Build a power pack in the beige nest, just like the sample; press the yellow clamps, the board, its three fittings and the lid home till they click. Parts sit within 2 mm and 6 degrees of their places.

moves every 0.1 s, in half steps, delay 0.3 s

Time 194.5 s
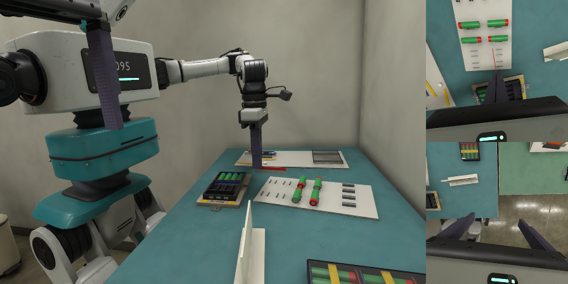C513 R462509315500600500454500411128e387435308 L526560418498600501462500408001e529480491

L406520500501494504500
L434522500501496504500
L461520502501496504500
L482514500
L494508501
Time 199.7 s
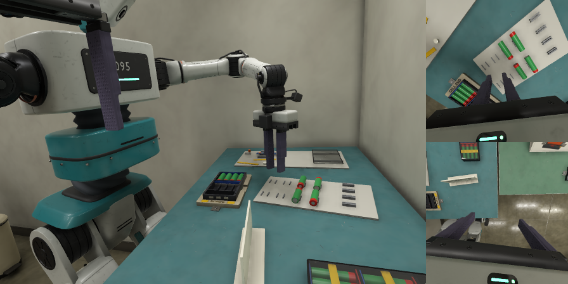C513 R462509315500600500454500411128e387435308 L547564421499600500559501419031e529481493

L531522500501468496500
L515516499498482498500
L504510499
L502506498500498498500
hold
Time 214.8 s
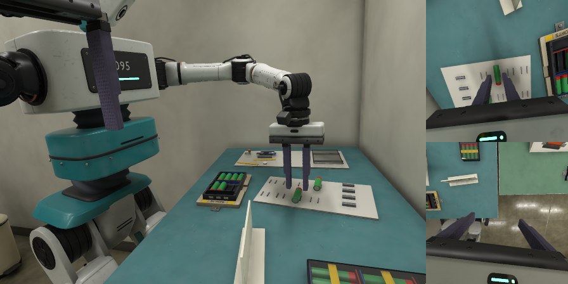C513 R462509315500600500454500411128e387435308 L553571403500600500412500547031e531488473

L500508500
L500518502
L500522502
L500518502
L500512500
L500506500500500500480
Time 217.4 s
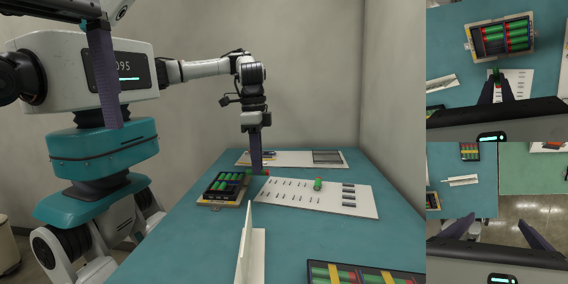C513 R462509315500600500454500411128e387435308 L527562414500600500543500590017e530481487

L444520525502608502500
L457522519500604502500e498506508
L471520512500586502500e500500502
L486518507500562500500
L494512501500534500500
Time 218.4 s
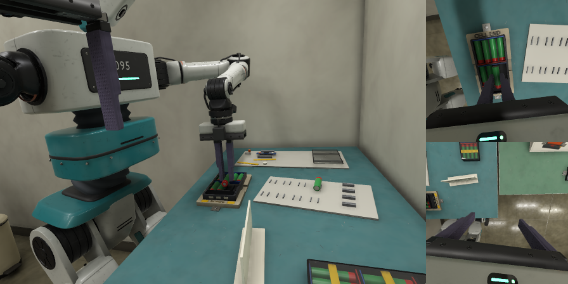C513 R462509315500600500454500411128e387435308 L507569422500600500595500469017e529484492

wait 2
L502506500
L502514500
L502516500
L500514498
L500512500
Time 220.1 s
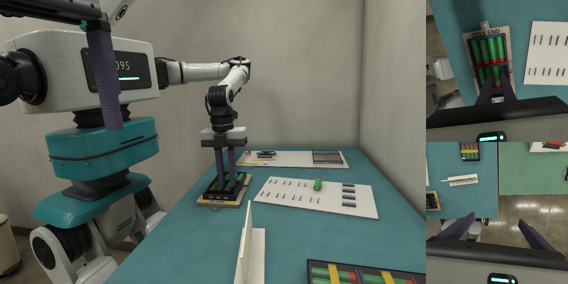C513 R462509315500600500454500411128e387435308 L507574422500600500595500469022e529487492

L500486500
L504472499
L527462498502502500500
L554460495502504498500
L583468493502506498500
L600478491504506499509
L610488491504506499500e503488488
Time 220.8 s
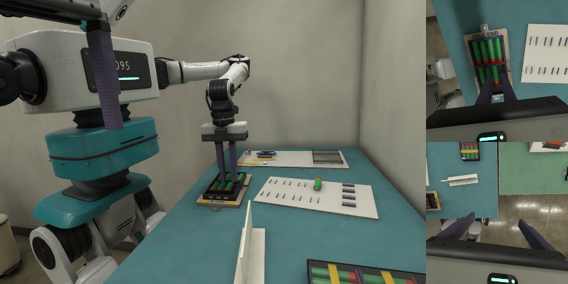C513 R462509315500600500454500411128e387435308 L510568422500600500595500468022e529484493

L611494489505508497500e505490478
L610500491505508497500e505500475
L610506491505508497500e507506467
Re500500500 L610512491503508497500e507506459
L606516490503508495500
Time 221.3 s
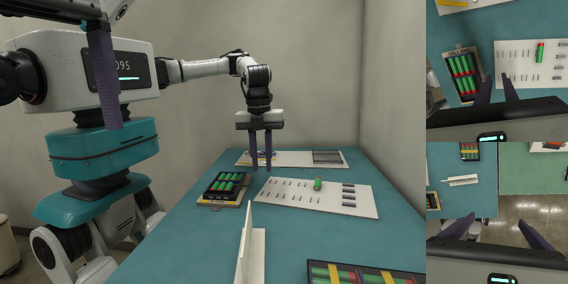C513 R462509315500600500454500411128e387435308 L537563420501600504593501462031e530480491

L594520492505508495500
L577522494503506495500
L552526497503506495500
L531524499
L515518497
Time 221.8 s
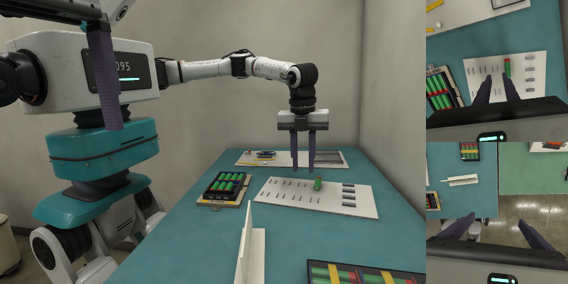C513 R462509315500600500454500411128e387435308 L565566418503600508590501456031e531483479

L504512499500502498500
hold
L500502500
hold
hold
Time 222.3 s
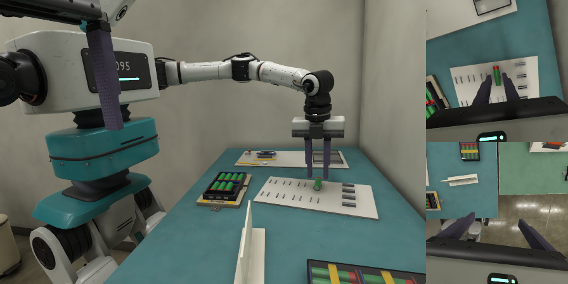C513 R462509315500600500454500411128e387435308 L573571417505599510588500453031e531486473

hold
L500510500
L500518498
L500522498
L500520500
L500512500
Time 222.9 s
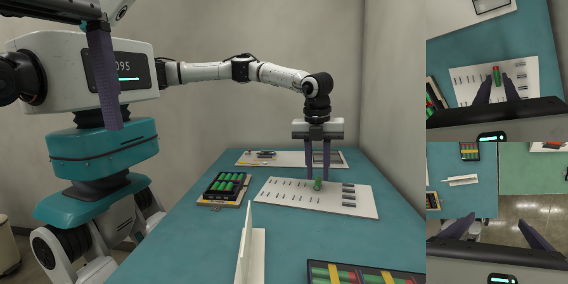C513 R462509315500600500454500411128e387435308 L573573417505599510588500453031e531487473

L500506500500500500480
L500502500
hold
hold
hold
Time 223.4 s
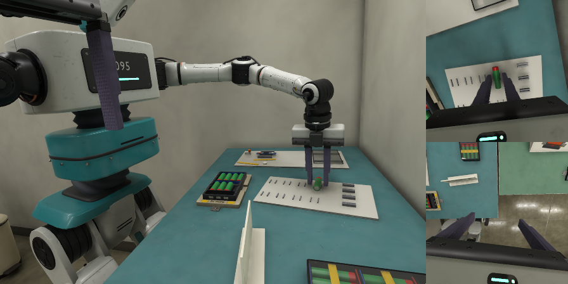C513 R462509315500600500454500411128e387435308 L573577417505599510588500452031e531489472

hold
L500496500
L500474500
L498452500500494500500
L484450501500472500500
L464460505500446500500
L445468507500420500500
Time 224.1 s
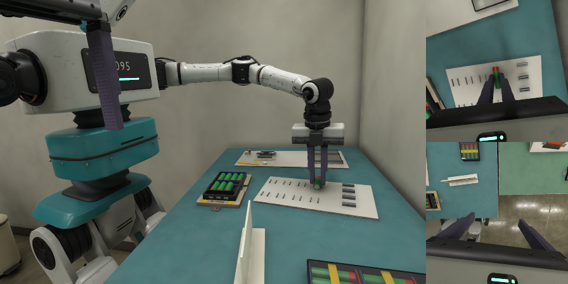C513 R462509315500600500454500411128e387435308 L573574417505599510588500452017e531488472

L431474506500402502500
L423482506500394502500e498484530
L421488505500392502500e497486532
L421492505500394502500e497494532
L421496505502394502500e495496534
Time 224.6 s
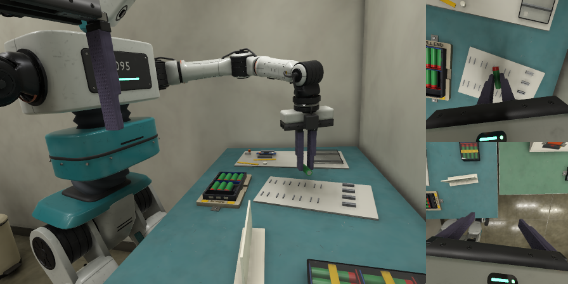C513 R462509315500600500454500411128e387435308 L562564418500599510600499508017e531482478

L421498504502392500500e494496538
L421500504500392500500e492494537
Re500498500 L423504504500392502500
L425506504500392502500
L428508503500394502500
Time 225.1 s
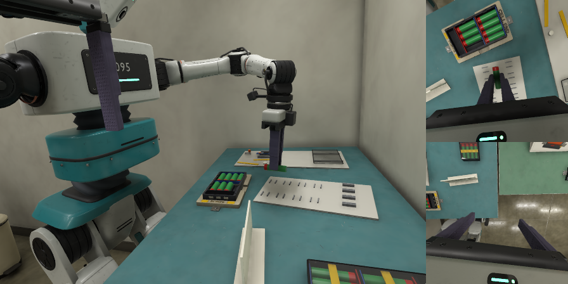C513 R462509315500600500454500411128e387435308 L541562419492600505545499589017e530480488

L430514503500396502500
L440516503502396502500
L450520504502398502500
L469516501500426500500
L488510499500462500500
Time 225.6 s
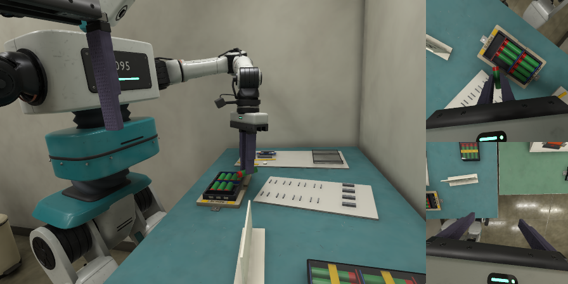C513 R462509315500600500454500411128e387435308 L520564420492600494449501586017e528479497

L498506500500478502500
L496506499500482502500
Re502500500 L493506496500486500500e496556507
L494504499500484500500e488606518
L502506502500486500500e482606519
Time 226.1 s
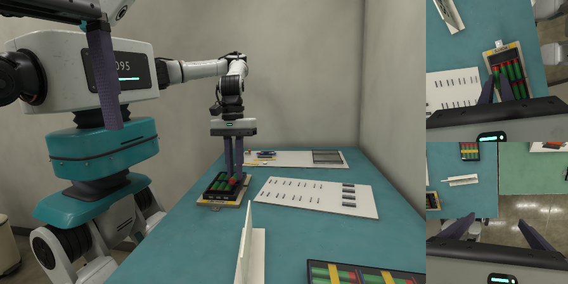C513 R462509315500600500454500411128e387435308 L513567420495599491410500544017e527481499

L503506503500490498500e480586508
hold
L502502500e496516501
Le498506500
hold
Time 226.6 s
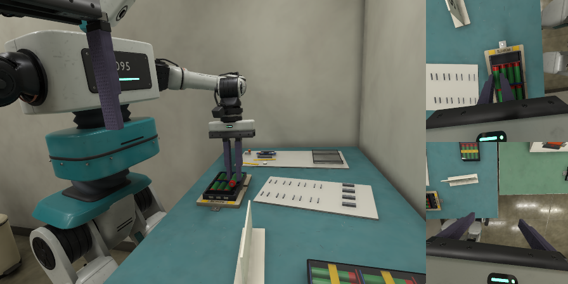C513 R462509315500600500454500411128e387435308 L512569420496599490405500532017e524503502

hold
hold
L498506500
L498514498
L498516498
L500512500
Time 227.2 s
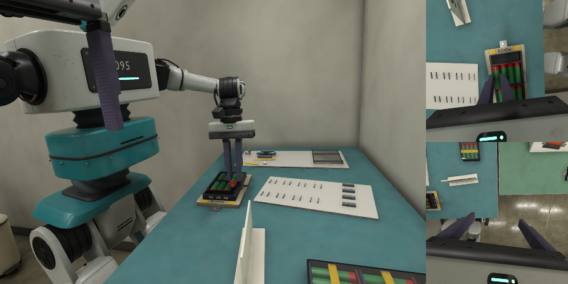C513 R462509315500600500454500411128e387435308 L513569420497599490405500531017e523505502

L500508500
L500506500500500500510
L500502500500500500505
hold
hold
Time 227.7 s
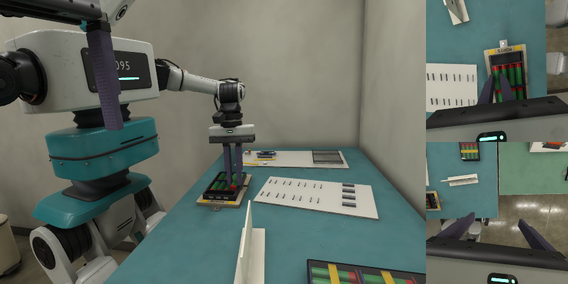C513 R462509315500600500454500411128e387435308 L512572420497599490405500531017e523506502

hold
hold
L500486500
L501472504502504500500
L507464526502520500500
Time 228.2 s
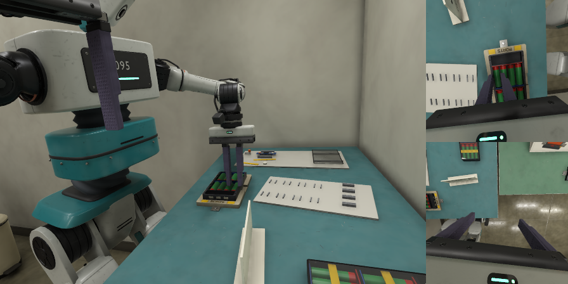C513 R462509315500600500454500411128e387435308 L512573420497599490405500531022e523506502

L513462554502540500500
L523468581502558498500
L528480598502572498500
L531490605503578497500
L531496605503578497500
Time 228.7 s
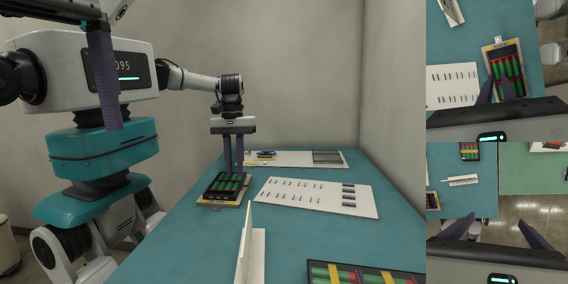C513 R462509315500600500454500411128e387435308 L514565426496600492411500546022e522502507

L530502607503578497500
L532508607503580497500
L533514605503580497500
L531518601501580494500
L526522587499580494500
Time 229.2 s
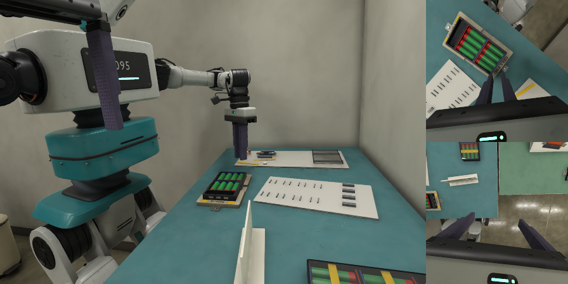C513 R462509315500600500454500411128e387435308 L522563454495600497462501593022e507492529

L523524573499576496500
L516524548501562496500
L509522526500546498500
L504516511500526498500
L501510504500510498500
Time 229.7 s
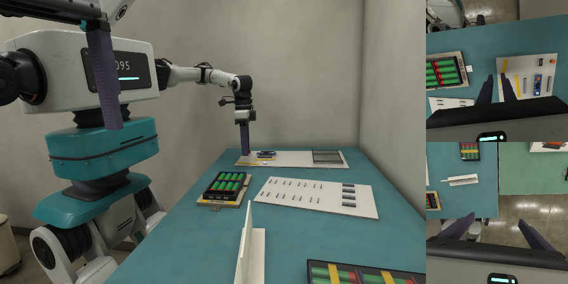C513 R462509315500600500454500411128e387435308 L530568480498600500535501594022e491484542

hold
hold
hold
L500508498500502500500
L502518498
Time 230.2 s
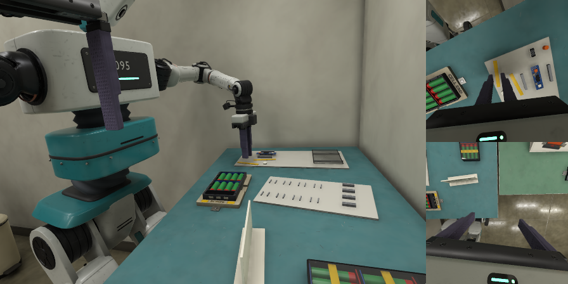C513 R462509315500600500454500411128e387435308 L531572484500600500555500583022e490483543

L500524500
L500526500498502500500
L500522500
L500514500500500500500
L500508500
L500504500500500500486
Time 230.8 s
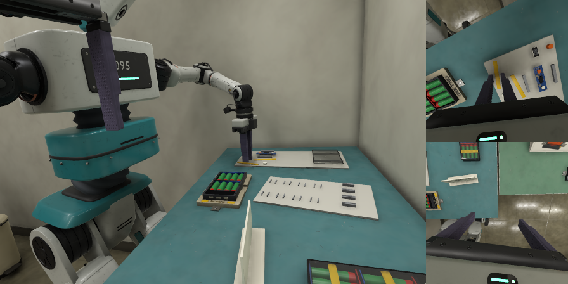C513 R462509315500600500454500411128e387435308 L531576483500600500557500582022e491484542

hold
hold
hold
hold
hold
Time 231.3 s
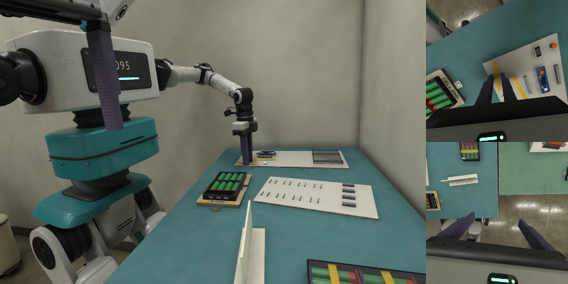C513 R462509315500600500454500411128e387435308 L531578483500600500557500582022e491484542

L500496500
L500476500
L499452496
L487442473500496500500
L473446445500490500500
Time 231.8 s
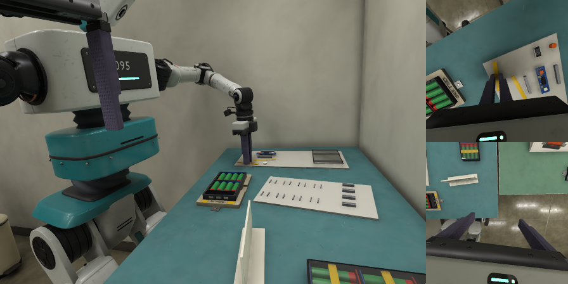C513 R462509315500600500454500411128e387435308 L531578483500600500557500582011e491484542

L459460415502486502500
L451476397502484502500
L446492388500484500500e581544436
L446504388500484500500e584544422
L452514402500482500500e575542418
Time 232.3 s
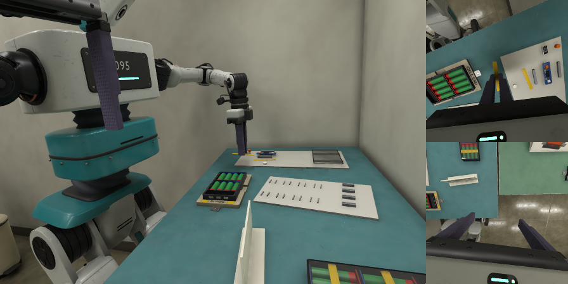C513 R462509315500600500454500411128e387435308 L524564469500600500550500587011e495486540

L460524422500482502500
L475526447500486500500
L486524472498488500500
L492518488
L497510495
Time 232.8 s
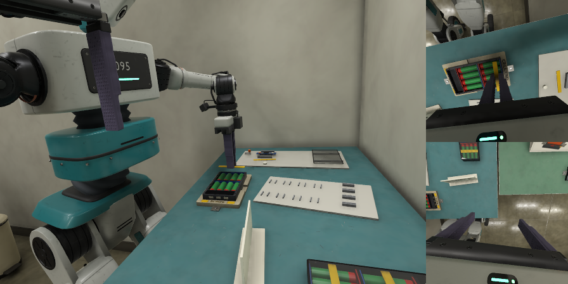C513 R462509315500600500454500411128e387435308 L512567443500600501536499593011e515498519

L500504500500498500500
hold
hold
hold
hold
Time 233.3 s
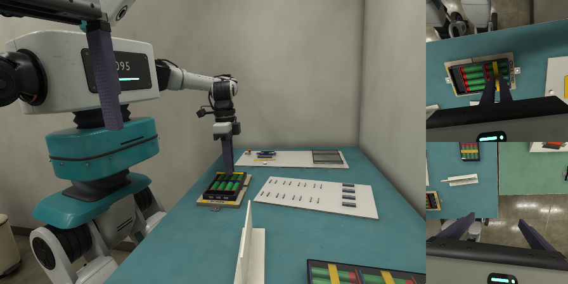C513 R462509315500600500454500411128e387435308 L510571441500600500531500595011e517501515

L500506500500500502500
L502510500
L502512500
L500508498
L498506500
L500504500500500500507
hold
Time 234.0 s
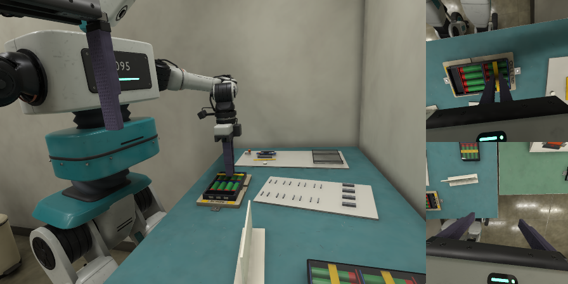C513 R462509315500600500454500411128e387435308 L511573441499600500531500595011e517502516

hold
hold
hold
hold
hold
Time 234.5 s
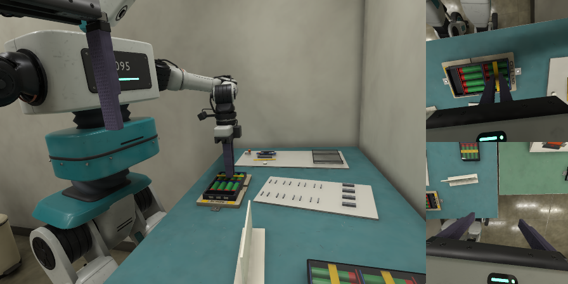C513 R462509315500600500454500411128e387435308 L511573441499600500531500595018e517502516

L498494500
L498490502
hold
L500498500
L500498500500500498482
hold
L500500500
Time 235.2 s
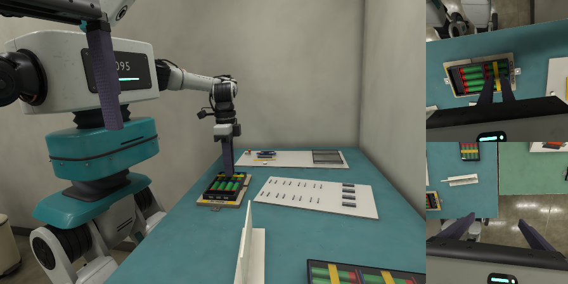C513 R462509315500600500454500411128e387435308 L510572441499600500531500595018e517501516

hold
hold
L500504500
L500508500
L500514500
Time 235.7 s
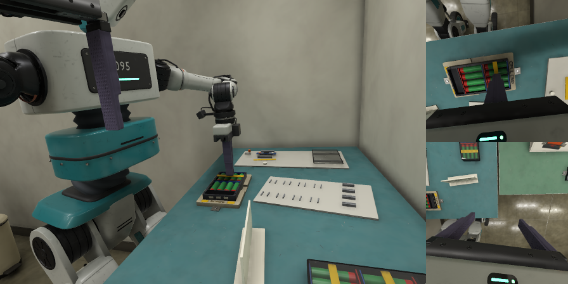C513 R462509315500600500454500411128e387435308 L510572441500600500531500595000e517501516

L500516500
L500520500
L500524500
L500524500500500502500
hold
